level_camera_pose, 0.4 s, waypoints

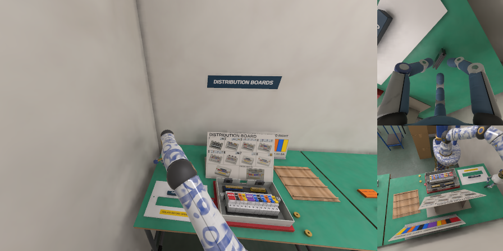R -119 658 568, -1 100 0, -20 0 98, 34, tips 0 -25 147, 21 13 146, -21 13 147. Base. Camera 720, 0 51 86, 100 0 0
R470664392499600500480500598034t500500500i500500500m500500500 B500500500

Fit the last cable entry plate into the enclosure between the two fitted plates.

R470672392499600500479499598034t500501500
